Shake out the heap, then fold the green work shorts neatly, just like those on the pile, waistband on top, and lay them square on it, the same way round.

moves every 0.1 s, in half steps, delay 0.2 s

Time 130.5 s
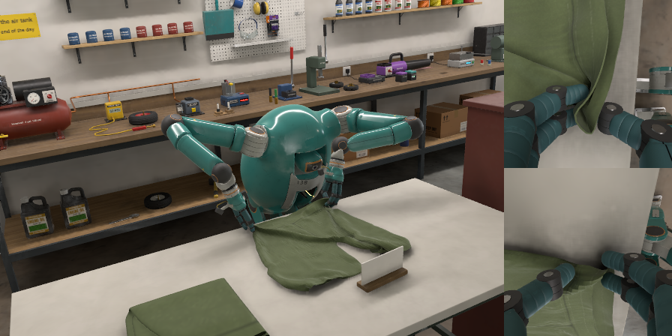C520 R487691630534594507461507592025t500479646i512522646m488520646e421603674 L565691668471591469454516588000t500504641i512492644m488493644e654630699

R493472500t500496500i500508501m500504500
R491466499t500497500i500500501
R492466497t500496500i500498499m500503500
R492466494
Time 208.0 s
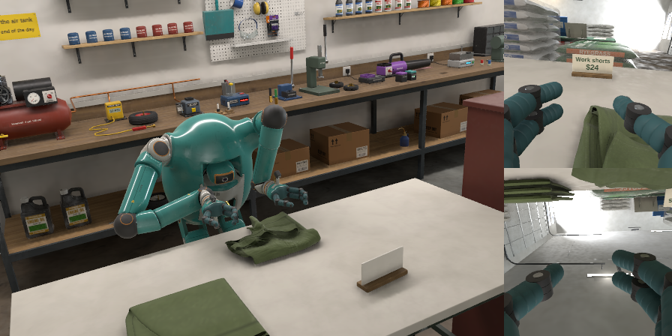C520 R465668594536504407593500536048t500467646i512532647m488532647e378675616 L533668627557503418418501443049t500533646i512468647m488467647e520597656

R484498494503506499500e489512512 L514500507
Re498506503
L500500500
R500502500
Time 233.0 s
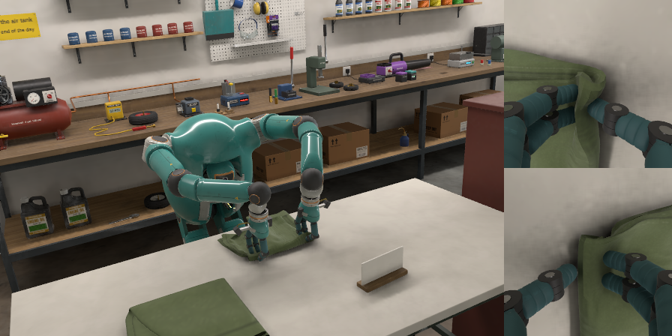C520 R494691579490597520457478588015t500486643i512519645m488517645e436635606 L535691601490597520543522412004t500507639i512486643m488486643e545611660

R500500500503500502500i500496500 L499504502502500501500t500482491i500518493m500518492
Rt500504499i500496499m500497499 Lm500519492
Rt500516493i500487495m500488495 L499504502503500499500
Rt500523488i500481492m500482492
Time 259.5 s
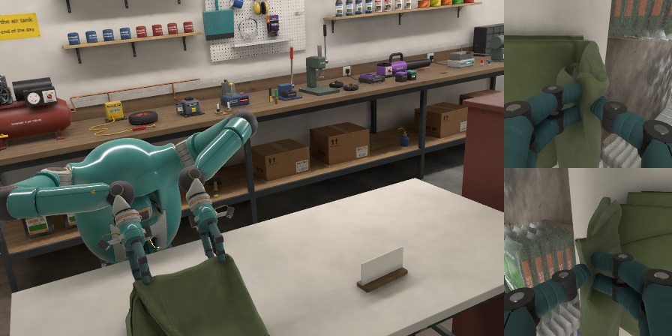C520 R429651485531571436469571563000t500494642i512511645m488510645e336610524 L472651506531570436531429437003t500509644i512489645m488489645e491589605

R491516521497500501500 L491516521498500499500
R489516519496500499500 L488518521498500499500
R488518521e488502499 L488518521497500498500
R488518521497500498500e488502499 L490518522
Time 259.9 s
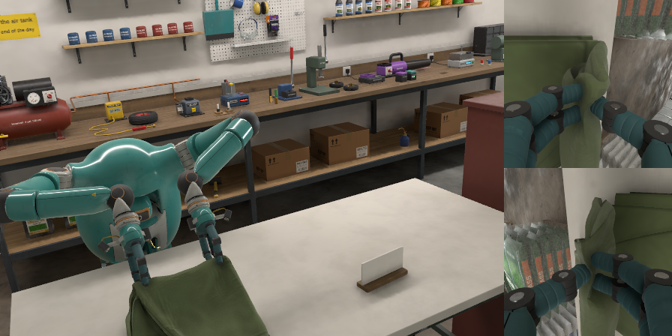C520 R426655490532569435470573562000t500494642i512511645m488510645e334611524 L470655511531569435530428438003t500509644i512489645m488489645e492590606

R491518521e491506499 L491518521498500499500
R491520521498500499500e494508498 L491520521498500499500
R491518521497500498500 L489518519497500498500
R489520519 L490520522497500498500e503506499
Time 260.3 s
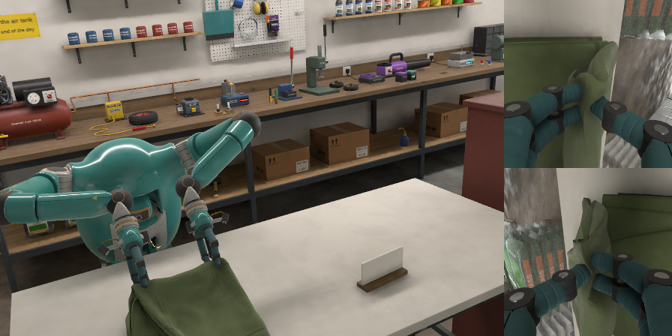C520 R424659494533567434471574560000t500494642i512511645m488510645e332612523 L468659515532567433529426439003t500509644i512489645m488489645e493591607

R489518519497500498500 L491518521496500499500e502500501
R491520521 L491522521
R492522519496500499500 L489522519498500499500
R492522519 L489522519497500498500
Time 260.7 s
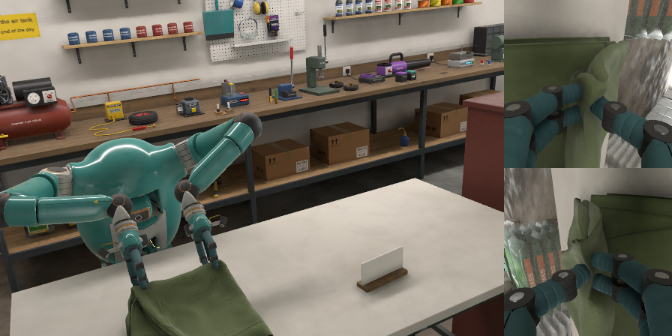C520 R422663498533565432472576559000t500494642i512511645m488510645e331614523 L466663519533565432529424441003t500509644i512489645m488489645e494592607

R489522519498500499500 L489522519497500498500
R489522519497500498500 L489520519497500498500
R491522518497500498500 L492520519
R493520517497500498500 L493520517497500498500
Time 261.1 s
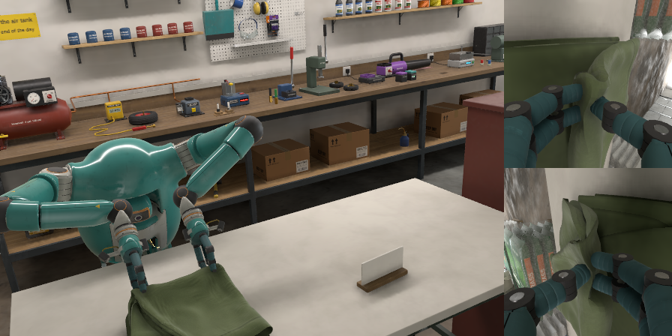C520 R420668503534563430472578557000t500494642i512511645m488510645e330617523 L463668523534563430527422443003t500509644i512489645m488489645e494595605

R494518516 L492518516
R493518514498500499500 L492518516497500501500
R491516513 L493516514497500501500
R493516514497500501500 L494516513498500499500e496506492
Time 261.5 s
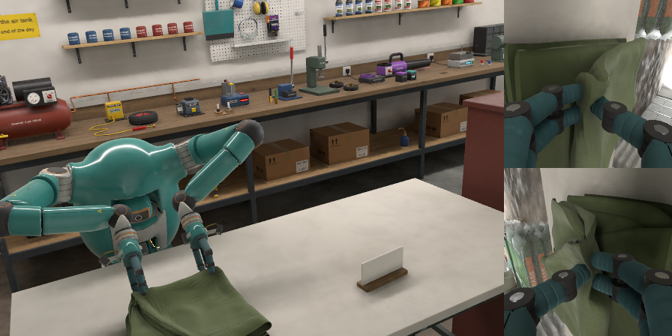C520 R419672506535561429473579555000t500494642i512511645m488510645e330620522 L462672527534561429527421445003t500509644i512489645m488490645e495598604

R494516513496500499500 L494516513498500499500
R495516511 L494516513498500499500
R495514511498500499500 L495516511498500499500
R496514509 L496512509498500499500
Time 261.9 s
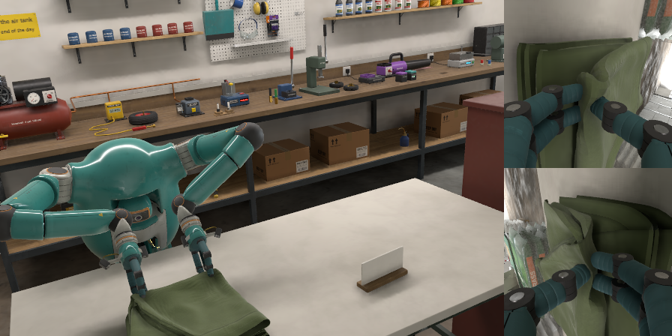C520 R417676509535560428474580554000t500494642i512511645m488510645e330623522 L460676530535560428526420446003t500510644i512489645m488490645e494600603

R497510508498500499500 L497510508498500499500
L498506503
L499502502
R500500500
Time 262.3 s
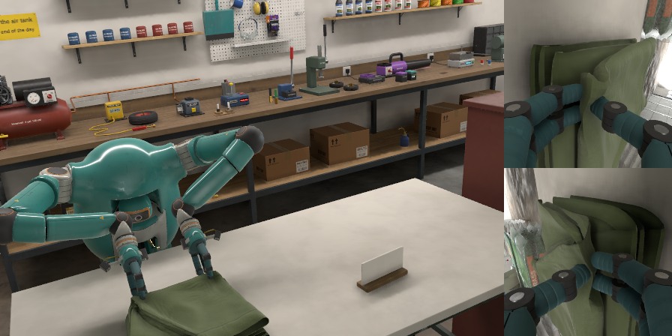C520 R416678510535559427474581553000t500494642i512511645m488510645e331625522 L460678531535559427526419447003t500510644i512489645m488490645e494602602

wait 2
R497504505 L497504505
R494508508498500499500 L496508509498500499500
R496508509 L495508511
R496506509498500499500 L495508511498500499500
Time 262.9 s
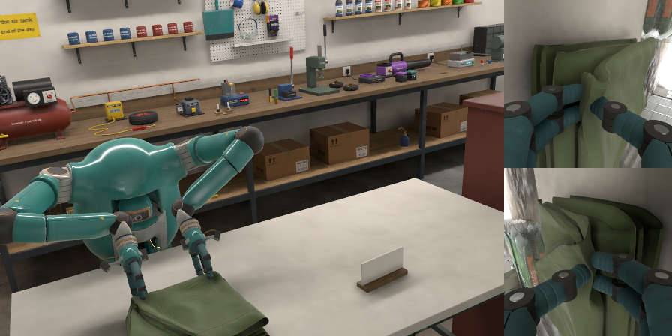C520 R416678511536559427474581553000t500494642i512510645m488510645e330625522 L460679531535558427526419447003t500510644i512489645m488490645e494603601

R496506509 L496508509
R496506507 L496510509
R496506507 L497510508i500519491
R497504505 L497510508
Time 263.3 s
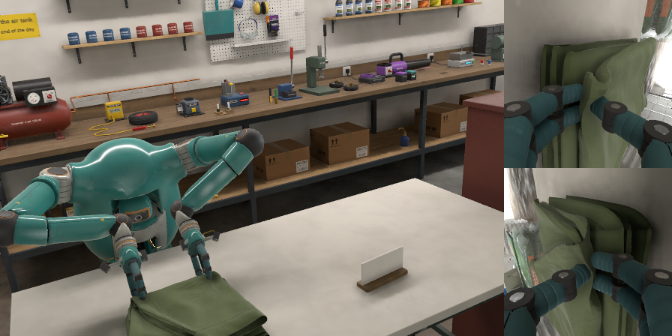C520 R415680513536558427475582552000t500494642i512510645m488510645e331627522 L459679533536557426525418449003t500510644i512489645m488490645e494604601

hold
R499502502
hold
hold
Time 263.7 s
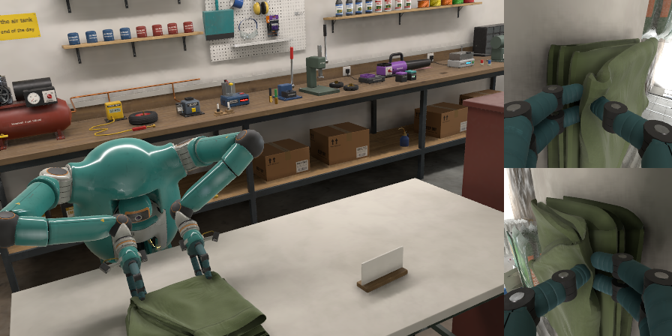C520 R415681514536558427475582552000t500494642i512510645m488510645e331627522 L458680534536557426525418449003t500510644i512489645m488490645e494605600

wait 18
R500498500t500520489i500482492m500482492 L500500500t500477487i500518492m500518492e496490499
R500496500t500508496i500491497m500491497 L500496500t500488494i500509496m500509496
R500494500t500495502i500502501m500502501 L500494500t500502500i500499500m500498500
R500494500t500489503i500507501m500507501 L502494501t500509502i500494502m500493502
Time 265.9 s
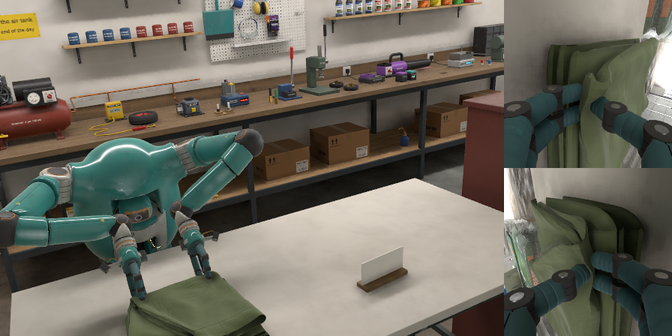C520 R415680514536558427475582552000t500493643i512510645m488510645e331627522 L458680534536557426525418449003t500510644i512489645m488489645e494603600

R500494500t500485503i500510501m500510501 L499494502t500511502i500491502m500491502
R499494502t500490502i500506501m500506501 L499494502t500510502m500492501
R499494504t500492501i500507501m500507501 L499494502t500510500i500493500m500491500
R499494504t500496500i500504500m500504500 L498494503t500504500i500497500m500496500
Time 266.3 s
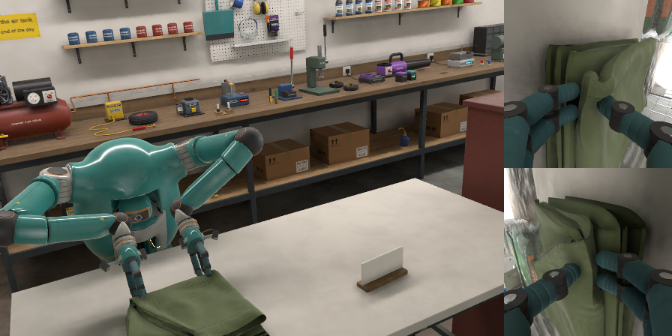C520 R415679514536558427475582552020t500481646i512518646m488518646e330626522 L458679535536558426525418448021t500520646i512482647m488482647e494602601

R498494506t500494500i500506500m500506500 L496494507t500504500i500495500m500495500
R496494507t500497500i500503500m500503500 L497494508t500503500i500495500m500496500
R495494511t500494500i500506500m500506500 L496494509t500504500i500494500m500495500
R494494513t500497500i500504500m500504500 L494494513
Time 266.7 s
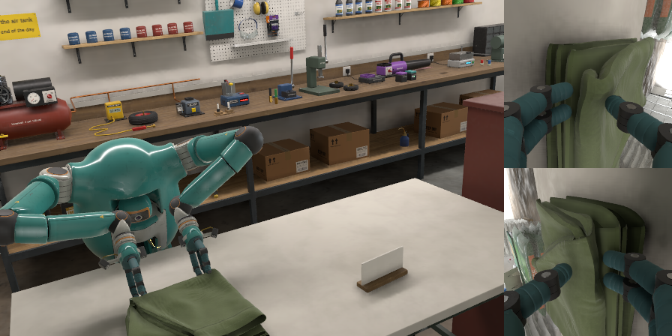C520 R414678515536558427475582552031t500475646i512523647m488523647e330625522 L457677536536557426525418448033t500526646i512476647m488475647e494602601

R493494514t500494500i500507500m500507500 L493492514t500505500i500495500m500495500
R492492516t500497500i500504500m500504500 L492490516t500503500m500497500
R492492519t500494500i500507500m500507500 L491488518t500506500i500494500m500494500
R492488519t500497500i500503500m500503500 L492484519t500503500i500497500m500497500
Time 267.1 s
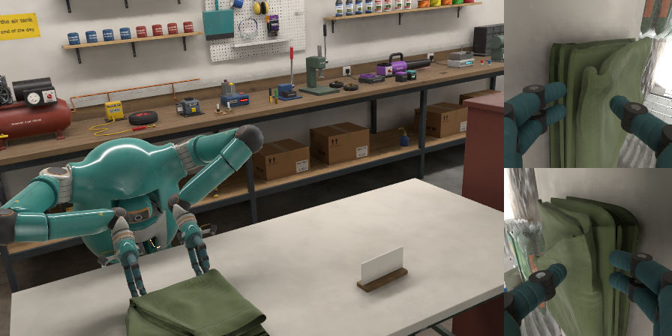C520 R412676518536558427475582552043t500469646i512529647m488529647e330625522 L456675539536557426525418448043t500531646i512471647m488470647e494601602

R490478515503500502500t500493500i500506500m500506500 L494476516503500502500t500506500i500494500m500494500e498472513
R489468509508500506500t500497500i500503500m500503500 L498470513508500506500t500503500i500497500m500497500e505466525
R490462508511500505500t500493500i500507500m500507500 L501468513511500505500t500507500i500493500m500493500e509468530
R492462504511500505500t500497500i500504500m500504500 L503466509511500505500t500503500i500496500m500496500e508468532
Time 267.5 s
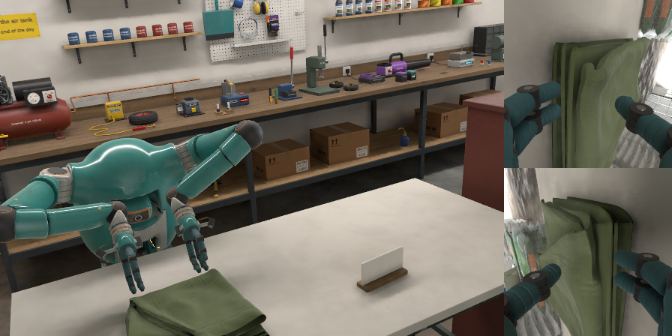C520 R410671521535560428473580554053t500464646i512535647m488535647e330621522 L455671543535560428526420446053t500536646i512465647m488465647e494596605

R493464500513500506500t500493500i500507500m500507500 L504466505511500505500t500507500i500493500m500493500
R493460496513500506500t500497500i500504500m500504500 L503462502513500506500t500503500i500496500m500496500
R496456492513500506500t500493500i500507500m500507500 L507462500514500507500t500507500i500493500m500493500
R498456489514500507500t500496500i500504500m500504500 L511460495514500507500t500504500i500496500m500496500
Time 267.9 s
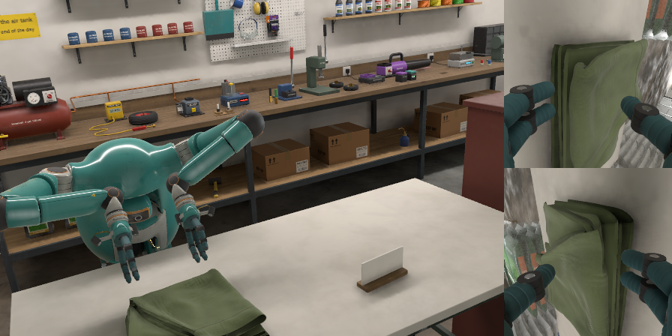C520 R409663522532568434470573561065t500458646i512541647m488541647e326614523 L455663544532568434529426439065t500542646i512459647m488459647e496589612

R501456484514502507500t500493500i500507500m500507500 L514456490514500507500t500507500i500493500m500493500
R502454479514500507500t500496500i500504500m500504500e489464509 L516452487514500507500t500504500i500496500m500496500e500476529
R501454477516500508500t500494500i500506500m500506500 L517454485514500507500t500506500i500494500m500494500e498476525
R501454477516500508500 L518454483514500507500
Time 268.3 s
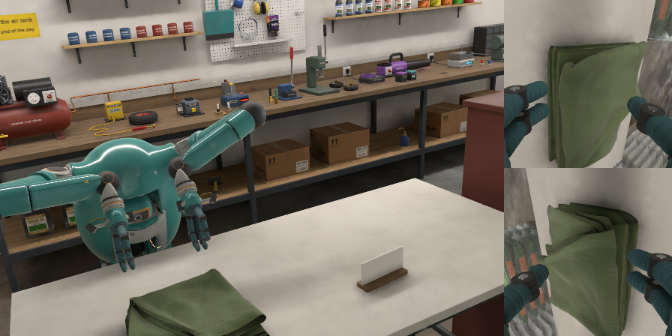C520 R408653519528576442466565569078t500452646i512547647m488547647e323607525 L458654543528576442533436431078t500548646i512453647m488453647e498584619

R503458478514500507500t500494500i500506500m500506500 L519458482514500507500t500506500i500494500m500494500
R503460478514500507500t500497500i500503500m500503500 L518460481514500507500t500503500i500496500m500496500
R503466478513500506500t500495500i500506500m500506500 L516464484513500506500t500505500i500494500m500494500
R503468481511500505500t500497500i500503500m500503500 L512468486511500505500t500503500i500497500m500497500
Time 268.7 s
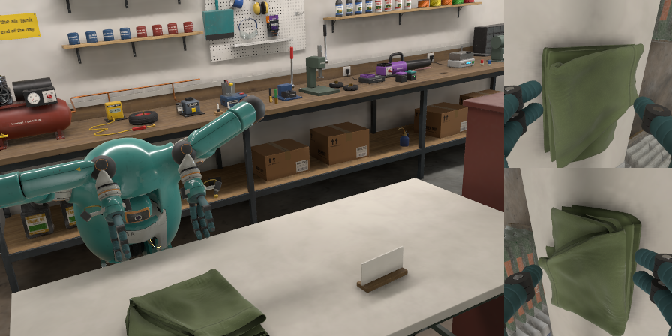C520 R409644514523584452463554576089t500446646i512552647m488552647e323602526 L462644539523584451537446424089t500554646i512447647m488447647e497581622

R503470481509500504500t500494500i500506500m500506500 L512470486511498505500t500506500i500495500m500495500
R503472481509500504500t500497500i500503500m500503500 L513470485509498504500t500503499m500497499
R505472482509500504500t500494500i500506500m500506500 L511472483509500504500t500506499i500494499m500494499
R505474482508500506500t500497499i500503499m500503499 L513474485509500504500t500503500i500497500m500497500
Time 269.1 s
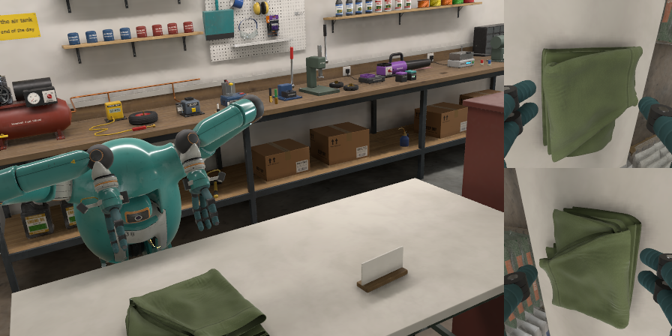C520 R409637510520589459461546580099t500441646i512558647m488558647e325600527 L464638536520589458539454420099t500559646i512442647m488443647e496580621

R505476482508500506500t500494499i500506499m500506499 L513478485509500504500t500506500i500494499m500494500
R505478482509500504500t500497500i500503500m500503500 L511478483509500504500t500502500i500498500m500498500
R508480481509500504500t500494500i500506500m500506500 L511480483509500504500t500505500i500494500m500495500
R507484483508500506500 L511482483508500506500t500504500m500496500
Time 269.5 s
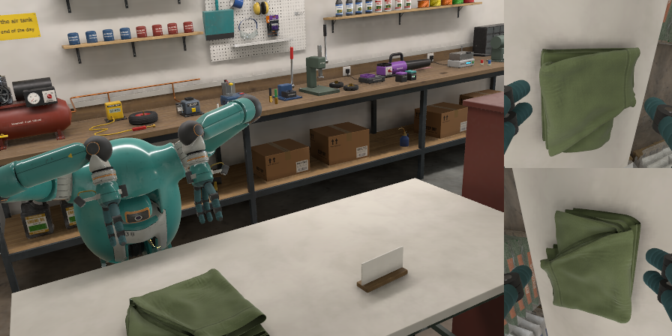C520 R411632506517592465459539583110t500436645i512563646m488563646e329598527 L467632533517592465540461417109t500564645i512437647m488437647e494580618

R504490491505500503500 L507490490505500503500
hold
hold
hold
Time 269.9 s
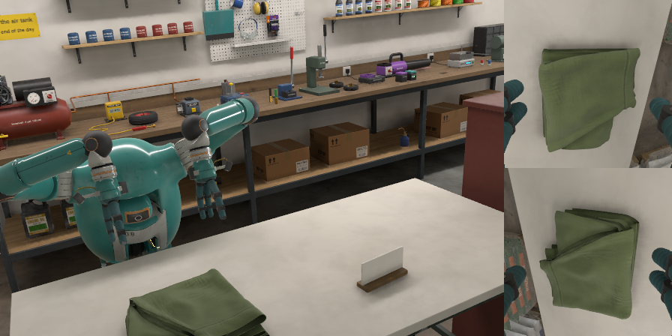C520 R411630503515594469459534584118t500432645i512567647m488567647e332597528 L468630531515594469541466415118t500568645i512433647m488433647e493580616

L522514478497500498500t500497500i500503500m500503500e499504494
L545528458495500497500t500492501i500504501m500504501e500514486
L552534451495500497500t500496500i500503500m500503500
R501500498 L548532453495500497500t500496501i500503501m500503501
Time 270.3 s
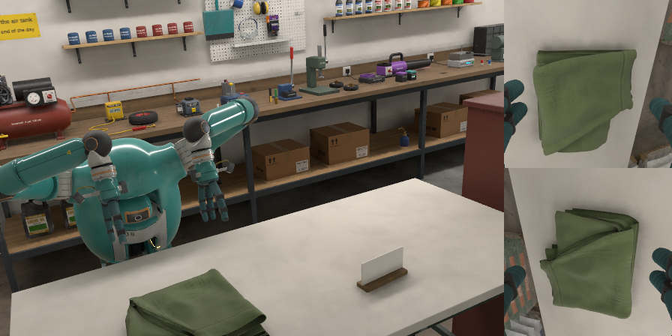C520 R411630504515594469459534584118t500432645i512567647m488567647e332597528 L473633527516593468541464416113t500565646i512435647m488435647e492582614

L546530456494500498500t500487502i500511502m500511502
L544532460492500497500t500499500i500503500m500503500
L541532460493500496500t500500499i500501499m500501499
L538532461495500497500t500503498i500500498m500500498
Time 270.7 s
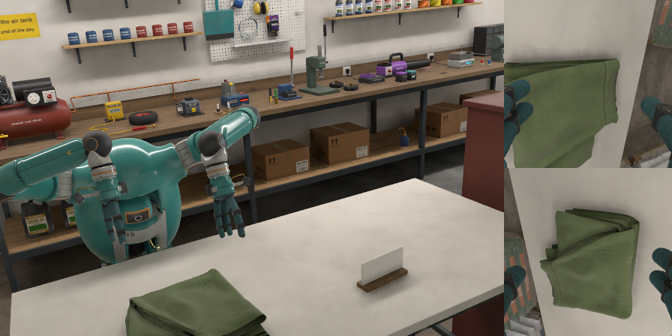C520 R411630503515594469459534584118t500432645i512567647m488567647e332597528 L483640517517592464540460418096t500556647i512442648m488443648e493588610

L534532463494500498500t500499499m500502499
L531532468492500497500t500497500i500503500m500504500
L531530472493500496500t500496500i500505500m500505500
L528530473495500497500t500496500i500505500m500505500
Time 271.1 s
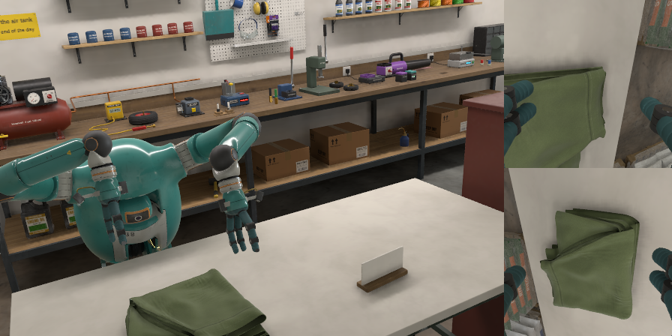C520 R411630503515594469459534584118t500432645i512567647m488567647e332597528 L491647508519590460539456419098t500558645i512442647m488443647e493593605

L522532474495500497500i500504500m500504500
L520534477t500494500i500505500m500505500
L520534477497500498500t500492500i500505500m500505500
L518536476t500491500i500505500m500505500
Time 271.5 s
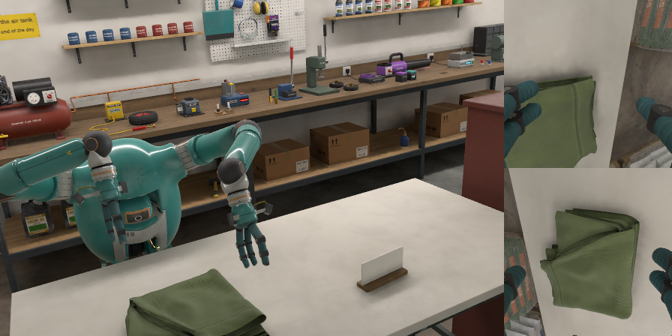C520 R411630503515594469459534584118t500432645i512567647m488567647e332597528 L496654503521588457538452421088t500553645i512448647m488449647e493598602

L517534478496500499500i500505500m500505500
L516534480t500497500i500505500m500505500
L513534480497500498500t500496500i500505500m500505500
L512534482i500505500m500505500
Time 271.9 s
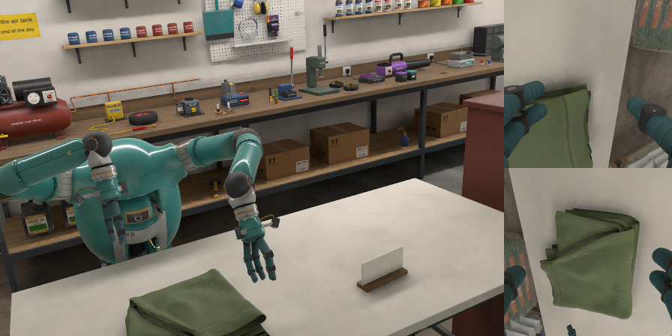C520 R411630503515594469459534584118t500432645i512567647m488567647e332597528 L500661498521587455538450422074t500545645i512454647m488455647e492604598

L511532483497500498500t500499500i500505500m500505500
L508528484t500496500i500505500m500505500
L506526487497500498500t500495500i500505500m500505500e493514488
L503524488i500505500m500505500e491508492
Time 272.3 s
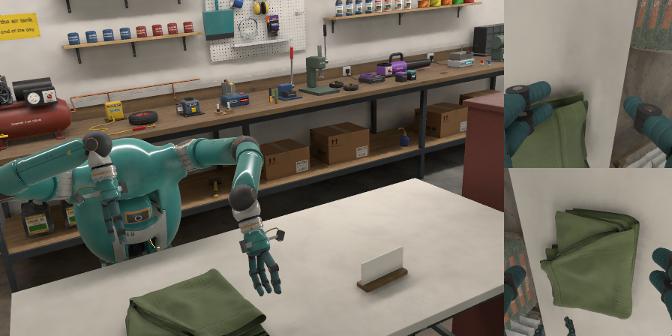C520 R411630503515594469459534584118t500432645i512567647m488567647e332597528 L503669494523586454537448423065t500542646i512459647m488460647e490609595

L506522492t500495500i500505500m500505500
L502522494t500495500i500505500m500505500
L502520494t500495500i500505500m500505500
L502516494t500495500i500505500m500505500
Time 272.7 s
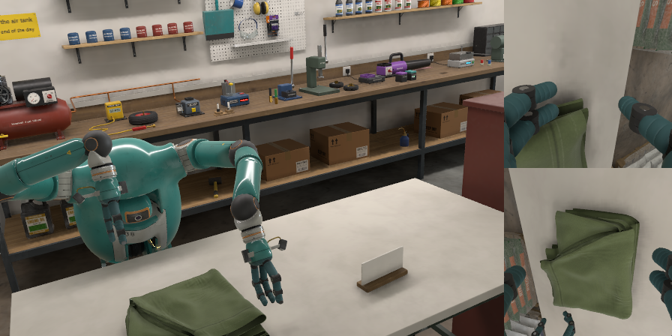C520 R411630503515594469459534584118t500432645i512567647m488567647e332597528 L504674492523585453537447423053t500536646i512465647m488466647e489612593

L502514494t500495500i500505500m500505500
L500514493t500493499i500505499m500505499
L499510494t500483495i500513497m500513497
L498506496t500498500i500502500m500502500
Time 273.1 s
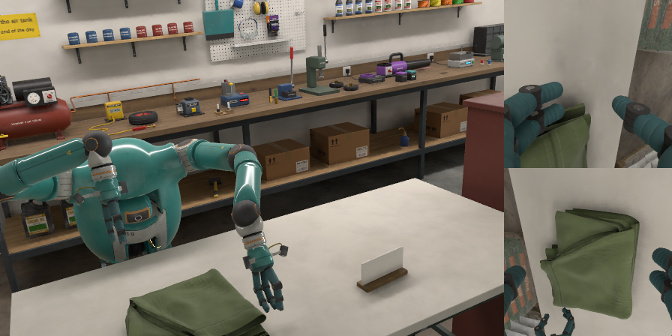C520 R411630503515594469459534584118t500432645i512567647m488567647e332597528 L504677490523585453537447423041t500530645i512470647m488471647e487614591

L496504495t500489497i500509498m500509498
L494502494t500506502i500497501m500496501
L493500493i500498501m500497501
L493500493
